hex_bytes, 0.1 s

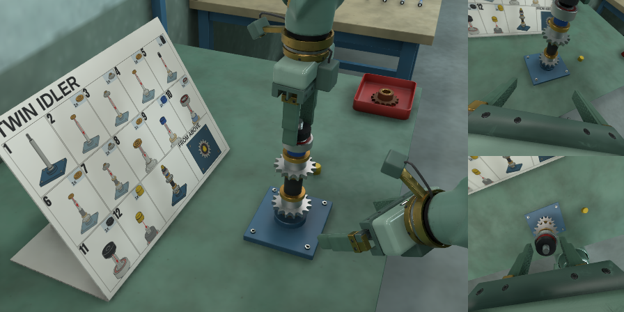R 100 410 628, 0 100 0, 49 0 87, 54. L 180 508 522, -46 65 61, 80 0 61, 110. Base. Camera 610, 0 60 80, 100 0 0

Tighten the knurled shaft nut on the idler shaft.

8018008007FF7F4524826800800800800800800000800800800
